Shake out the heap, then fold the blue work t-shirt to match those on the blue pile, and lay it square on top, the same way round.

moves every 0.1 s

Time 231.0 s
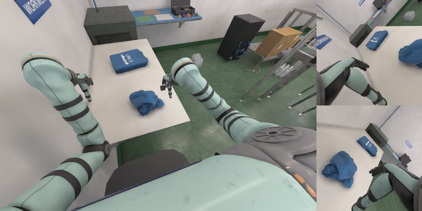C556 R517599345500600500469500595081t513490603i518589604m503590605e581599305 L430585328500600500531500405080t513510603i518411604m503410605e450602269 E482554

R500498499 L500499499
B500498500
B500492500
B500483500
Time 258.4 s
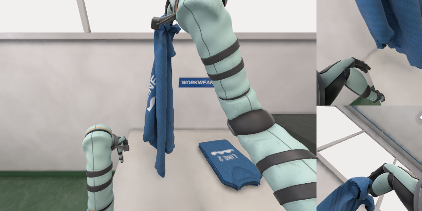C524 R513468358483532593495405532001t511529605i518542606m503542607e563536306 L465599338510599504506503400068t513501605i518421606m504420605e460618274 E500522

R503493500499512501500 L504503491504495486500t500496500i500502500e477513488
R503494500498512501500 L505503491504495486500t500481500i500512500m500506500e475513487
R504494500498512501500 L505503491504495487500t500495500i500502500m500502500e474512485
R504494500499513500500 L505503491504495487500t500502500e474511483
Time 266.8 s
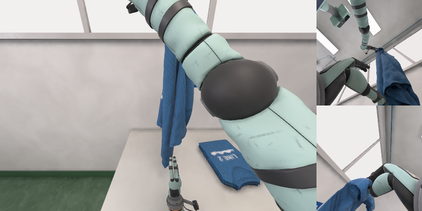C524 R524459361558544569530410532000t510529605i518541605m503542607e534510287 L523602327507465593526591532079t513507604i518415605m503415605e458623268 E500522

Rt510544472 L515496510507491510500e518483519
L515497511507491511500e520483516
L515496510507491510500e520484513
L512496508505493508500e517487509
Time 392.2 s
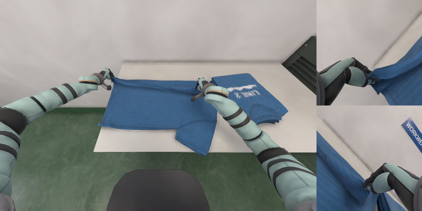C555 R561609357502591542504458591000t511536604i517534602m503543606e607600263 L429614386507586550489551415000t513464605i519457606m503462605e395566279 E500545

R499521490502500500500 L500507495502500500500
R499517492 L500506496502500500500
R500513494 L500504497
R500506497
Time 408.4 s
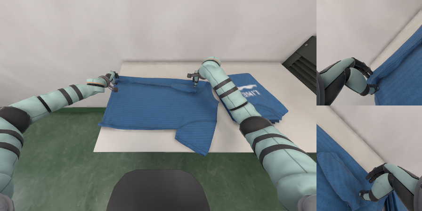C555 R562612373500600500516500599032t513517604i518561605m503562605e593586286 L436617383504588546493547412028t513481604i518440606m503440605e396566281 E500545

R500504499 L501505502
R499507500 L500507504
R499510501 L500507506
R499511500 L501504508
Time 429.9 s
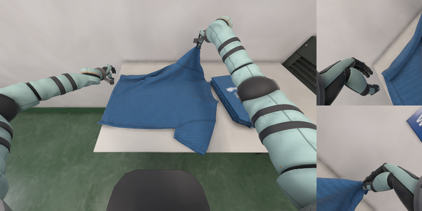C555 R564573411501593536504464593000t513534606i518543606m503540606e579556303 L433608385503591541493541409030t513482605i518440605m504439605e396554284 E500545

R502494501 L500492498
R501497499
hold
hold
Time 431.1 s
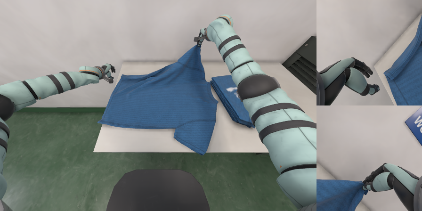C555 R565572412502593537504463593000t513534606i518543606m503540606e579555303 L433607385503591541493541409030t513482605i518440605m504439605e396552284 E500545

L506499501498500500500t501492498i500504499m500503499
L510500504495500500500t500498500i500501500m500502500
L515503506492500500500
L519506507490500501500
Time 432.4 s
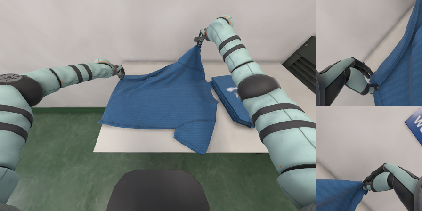C555 R565572412502593537504463593000t513534606i518543606m503540606e579555303 L445614390502598521493521402026t513480605i518441605m504441605e412550295 E500545

L499506500
L499509501
L499509502
L500507503
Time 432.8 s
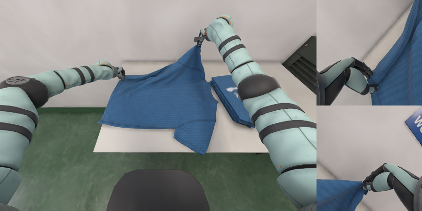C555 R565572412502593537504463593000t513534606i518543606m503540606e579555303 L444618391502598521493521402026t513480605i518441605m504441605e414553296 E500545

L500503503
R500498497 L500500501
L500498499
hold
hold
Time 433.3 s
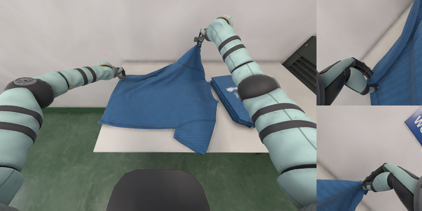C555 R564572412502593537504463593000t513534606i518543606m503540606e579555303 L444620393502598521493521402026t513480605i518441605m504441605e416554297 E500545

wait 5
Lt500497500i500502500m500503500
Lt500495500i500504500m500505500
Lt500495500i500504500m500505500
Lt500495500i500504500m500505500
Lt500495500i500505500m500505500
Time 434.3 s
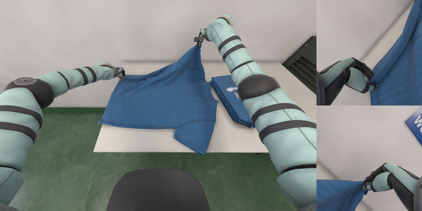C555 R564572412502593537504463593000t513534606i518543606m503540606e579555303 L444620393502598521493521402016t513475605i518446605m504447605e416554296 E500545

Lt500495500m500505500
Lt500495500i500505500m500505500
Lt500495500i500505500m500506500
Lt500495500i500505500m500506500
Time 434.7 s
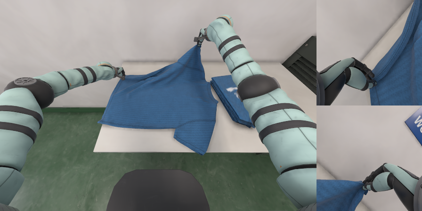C555 R564572412502593537504463593000t513534606i518543606m503540606e579555303 L444620393502598521493521402004t513469605i518451605m504453606e416554296 E500545

Lt500495500i500505500m500506500
Lt500494500i500505500m500506500
Lt499493499i500506499m500507499
Lt500492498i500507498
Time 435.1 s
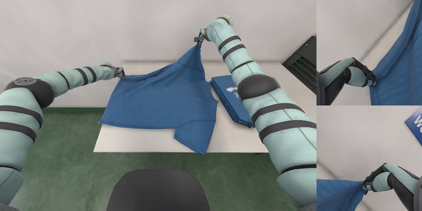C555 R564572412502593537504463593000t513534606i518543606m503540606e579555303 L444620393502598521493521402000t513467606i518455606m503457607e416554296 E500545

Lt500495499i500505499m500504498
Lt501478492i498513495m501509495
Lt504463480i497523488m502514491
Lt506453468i496530480m502517488
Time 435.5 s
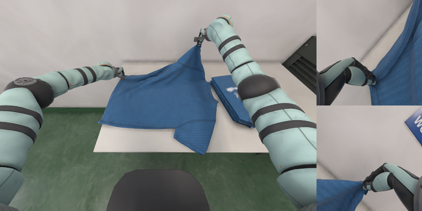C555 R564572412502593537504463593000t513534606i518543606m503540606e579555303 L444620393502598521493521402000t513466606i517456606m503460606e416554296 E500545

Lm502516489
Lt507463472i497527482m501510493
Lt508472478i497520487m501507496
Lt508475480
hold
Li497521485
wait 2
Li497520487
L501499497
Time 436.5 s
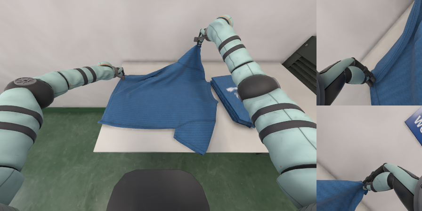C555 R564572412502593537504463593000t513534606i518543606m503540606e579555303 L444620393502598521493521402000t511448599i517465602m504468601e416554296 E500545

Lt502508504i500498501m499492503
Lt507476481i497521486m501506496
Lt508473479i497523484m501507495
hold
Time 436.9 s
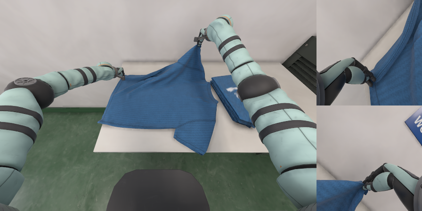C555 R564572412502593537504463593000t513534606i518543606m503540606e579555303 L444620393502598521493521402000t511448599i517464603m504468601e416554296 E500545

Lt508475480i497521486
hold
Lt508476481
Lt503508503i500499500m499492503
Li500499501
Lt507475480i497522485m501507496
hold
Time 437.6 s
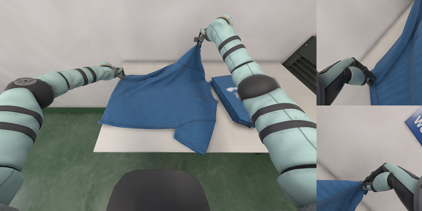C555 R564572412502593537504463593000t513534606i518543606m503540606e579555303 L444620393502598521493521402000t511448598i518462604m504467600e416554296 E500545

Lt507475481
L500497498
R499501498 L499494499501500500500i498519487
R498504498 L497491501502500500500
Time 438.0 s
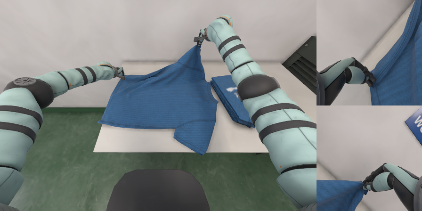C555 R564572412502593537504463593000t513534606i518543606m503540606e578555303 L444620393502598521493521402000t511446597i517466602m504469601e415554296 E500545

R498506498 L495488504504500500500t503510504i500497501m499492503
R497508498 L494485506505500501500t503510505i500497502
R497508498 L493485506505500500500t502506504i500501500m499493503e503496503
R497507499 L492487507505500500500t502498500i499508495m499496501
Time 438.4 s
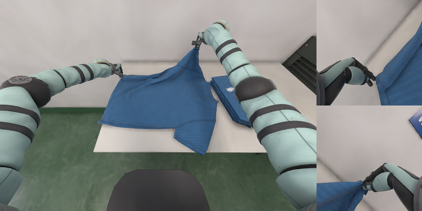C555 R563576412502593537504463593000t513534606i518543606m503540606e578557302 L442615396502596527492527404000t511448598i518461604m504467601e415552296 E500545

R496506499 L491489509504500500500t501508505i501502497m499493503
R496505498 L491489510504500500500
R497505498 L490490510505500500500t501510505i502499499m498493503
R497504498 L489491510505500499500t499516505i501495500m498492503
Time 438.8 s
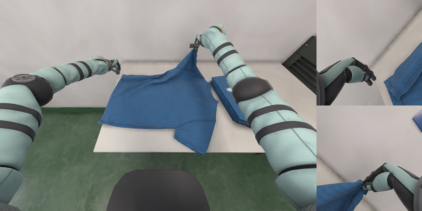C555 R562579413502593537504463593000t513534606i518543606m503540606e576558303 L437610401502595533492533406000t511448600i519462602m504465601e417552297 E500545

R497502498 L491493508504500500500
L494495505503499500500t499513504i501497501m499495503
R500499497 Lt499509503i501499500m499497502
Lt498509504
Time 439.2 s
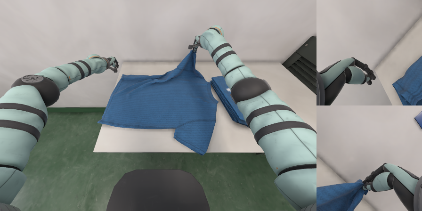C555 R561581413502593537504463593000t513534606i518543606m503540606e575558303 L433609406503593537493537407000t512452601i520461601m503462602e420553298 E500545

Lm500497501
R500498497 Li501498501
Lm500496502
Lt497509503i502498502
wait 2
Lt496510503
hold
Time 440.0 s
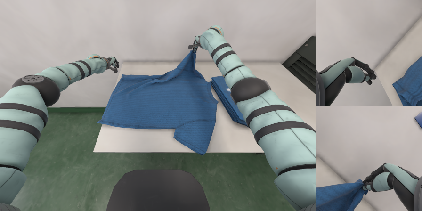C555 R560581413502593537504463593000t513534606i518543606m503541606e575558303 L433609406503593537493537407000t513453602i521460602m503462602e420553298 E500545

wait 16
Lt495509503i501498501
hold
hold
Li501499500
hold
hold
hold
hold
hold
hold
hold
hold
Lt496509502
hold
Lt496508502i500499500
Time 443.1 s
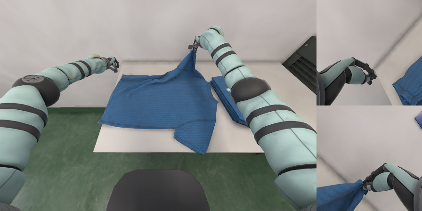C555 R560581413502593537504463593000t513534606i518543606m503541606e575558303 L433609406503593537493537407000t513454602i522459602m503461602e420553298 E500545

Lt496507502i500501499m500497501
L503498492t496511504i501497501m499493502
L505498487t496520505i501488502m499485502e491494498
L508500482500501500500t496523505i501482502m499483502e486496494
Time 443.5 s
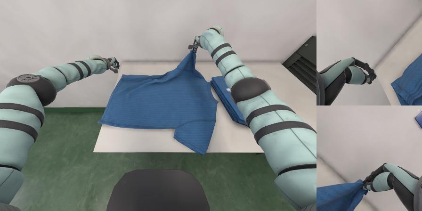C555 R560581413502593537504463593000t513534606i518543606m503541606e575558303 L434609404502593537493537408000t512458604i523456603m503457602e417552297 E500545

L510502478i501483500m500483501e482502491
L511502477t499514501i500490500m501490501e482506491
L512503478t501508500i499496501e486507492
L512505480t501505499i498499501
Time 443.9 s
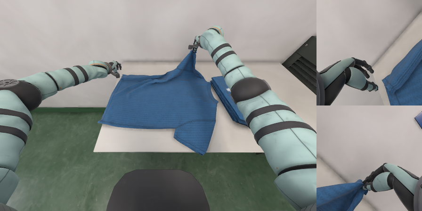C555 R561581413502593537504463593000t513534606i518543606m503540606e575558303 L439610395503593538493538408026t509480607i523440604m503441604e408553293 E500545

L511505481t502502499i498500501
L512507481t501501499i498500501
L512508482t501500499i497500501
L510507485t501500499
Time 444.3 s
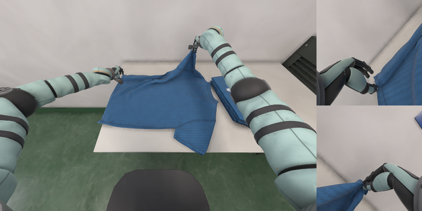C555 R561581413502593537504463593000t513534606i518543606m503540606e575558303 L444614388503593538493538408028t511481606i520440605m503440604e404557289 E500545

L507504489m500500501
L504502494
Lt501500499i499501500
hold
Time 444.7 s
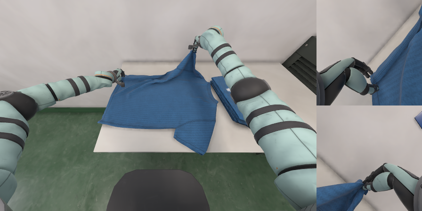C555 R561581413502593537504463593000t513534606i518543606m503540606e575558303 L446615385503593537493538408028t512481605i518440605m503440605e403559288 E500545

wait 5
L501498499
hold
hold
L500499503497500500500t500503500i500497500m500498500
L500500507493500501500t500504500i500496500m500496500
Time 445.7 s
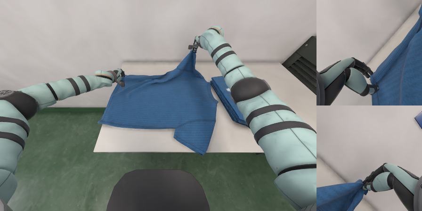C555 R561581413502593537504463593000t513534606i518543606m503540606e575558303 L446615386503593537493537407028t512481604i518441605m503440605e404558289 E500545

L500501510489500501500
L499501512486499501500m500498500
L499501513485499502500
L500501512486500502500
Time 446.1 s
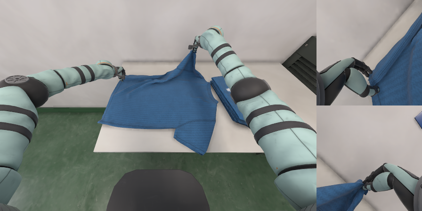C555 R560581413502593537504463593000t513534606i518543606m503540606e575558303 L445618391501599516493516402035t512485604i518437605m503436605e416551297 E500545

L501504509490500501500
L501508505494500500500
L501508502496500500500
L501506500
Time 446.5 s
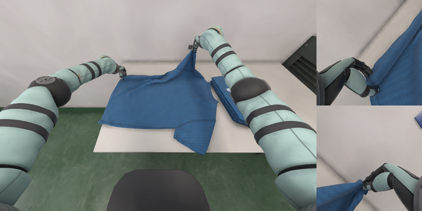C555 R560581413502593537504463593000t513534606i518543606m503540606e575558303 L445621395501600504492504400035t512485604i518437605m503436605e427556300 E500545

R500498497 L500503498499500501500
hold
hold
hold
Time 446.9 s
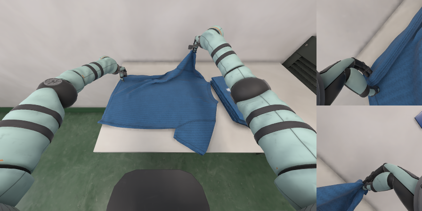C555 R560581413502593537504463593000t513534606i518543606m503540606e575558303 L445622395500600503492503400035t512485604i518437605m503436605e429558301 E500545

hold
L500497496
L500497495
hold
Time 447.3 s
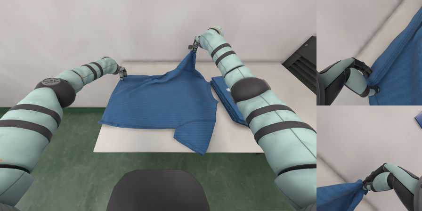C555 R560581413502593537504463593000t513534606i518543606m503540606e575558303 L445622395500600503492503400035t512485604i518437605m503436605e428557300 E500545

hold
hold
Lt501495500i500505500m500505500
hold
Li500505500m500505500
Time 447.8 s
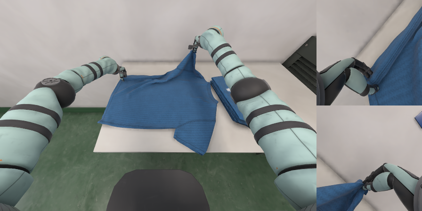C555 R560581413502593537504463593000t513534606i518543606m503540606e575558303 L445622395500600503492503400027t513481604i518441605m503440605e428557300 E500545

Lt500497500i500505500m500505500
Lt500497500i500505500m500505500
Lt500497500i500505500m500505500
Lt500497500i500505500m500505500
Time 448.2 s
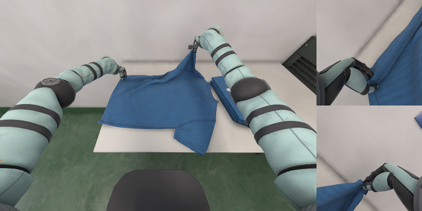C555 R560581413502593537504463593000t513534606i518543606m503540606e575558303 L445622395500600503492503400020t513478604i518446605m503446605e428557300 E500545

Lt500497500i500505500m500505500
Lt500496500i500505500m500506500
Li500505500m500506500
Lt500496500i500506500m500506500
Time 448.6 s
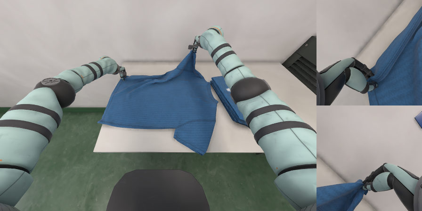C555 R560581413502593537504463593000t513534606i518543606m503540606e575558303 L445622395500600503492503400010t513475604i518451606m503452606e428557300 E500545

Lt499496501i500506500m500506500
Lt499496500i500507499m500506499
Lt500494500i500507498m500506499
Lt500492499i500507498m500505499
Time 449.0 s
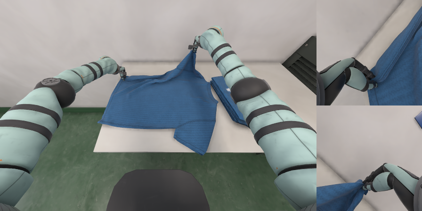C555 R560581413502593537504463593000t513534606i518543606m503540606e575558303 L445622395500600503492503400003t513473606i518457606m503458606e428557300 E500545

Lt501489497i499506498m500503498
Lt503472488i497517492m501509495
Lt505458476i496527484m502515491
Lt507455470i495530480m502517489
Lm502516490
Lm502516490
hold
Lt506455470m502517489
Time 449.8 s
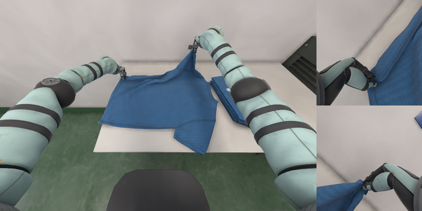C555 R560581413502593537504463593000t513534606i518543606m503540606e575558303 L445622395500600503492503400000t513472605i518459605m503459606e428557300 E500545

hold
hold
L500494498503499499500
L498489500506499499500e492491499
L496485501509500499500
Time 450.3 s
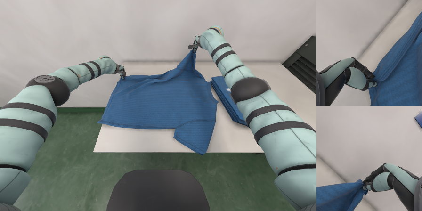C555 R560581413502593537504463593000t513534606i518543606m503540606e575558303 L444619396501600510493510401000t513471605i518459605m503459606e426555300 E500545

L495483502512500499500
L494484503512500499500
L493486504510500499500
L491488506508500499500
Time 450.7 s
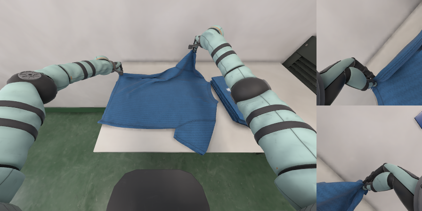C555 R560581413502593537504463593000t513534606i518543606m503540606e575558303 L441613399502597526493526404000t513471605i518458605m503459606e420550299 E500545

L490489507507500499500
L488490507507500500500
L487491507507500500500
L489493506505500500500
